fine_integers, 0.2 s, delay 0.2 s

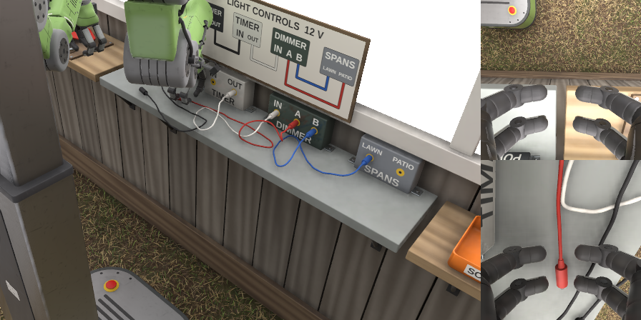R 466 114 14, -3 8 -100, -96 -28 0, 27, tips 18 -21 131, 18 22 131, -18 21 131, -18 -21 131. L 351 409 90, 0 0 -100, 0 100 0, 27, tips 18 21 131, 18 -21 131, -18 -21 131, -18 21 131. Base. Camera -416 -766 760, 63 48 -61, 64 -76 7
46649,11387,1384,-24674,18595,1124,2678,1842,-2128,13059,1842,2150,13057,-1842,2129,13067,-1842,-2149,13055,35129,40912,8962,14,-31411,7,2658,1841,2131,13095,1842,-2127,13095,-1842,-2103,13058,-1842,2100,13057,0,0,0

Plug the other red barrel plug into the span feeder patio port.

46625,11171,-200,-24780,18420,999,2651,1842,-2142,13096,1842,2164,13096,-1842,2106,13057,-1842,-2202,13105,35121,40964,8938,15,-31410,7,2628,1841,2138,13115,1842,-2126,13129,-1842,-2153,13101,-1842,2158,13101,8,-3,0
